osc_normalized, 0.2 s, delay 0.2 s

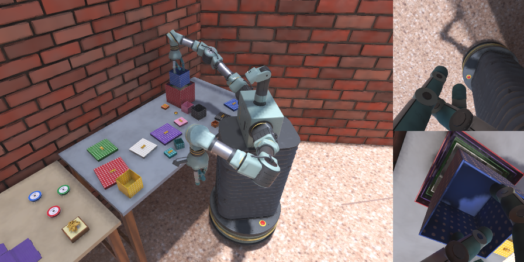R 467 -602 1083, -3 4 -100, -72 70 5, 71, tips 0 34 130, 44 24 155, -41 22 156. L 403 420 1086, 0 0 -100, 69 -72 0, 32, tips 0 -34 130, 16 -14 157, -15 -7 155. Base. Camera 462 1126 1936, -6 -76 -64, -100 9 -1

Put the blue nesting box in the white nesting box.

[-0.003, 0.000, 0.000, 0.000, 0.000, 0.000, -0.32, 0.000, 0.000, 0.000, 0.000, 0.000, 0.000, 0.000, 0.000, 0.000, 0.000, 0.003, -0.001, 0.000, 0.000, 0.000, 0.54, 0.000, 0.000, 0.000, 0.000, 0.000, 0.000, 0.000, 0.000, 0.000, 0.000, 0.000, 0.000]
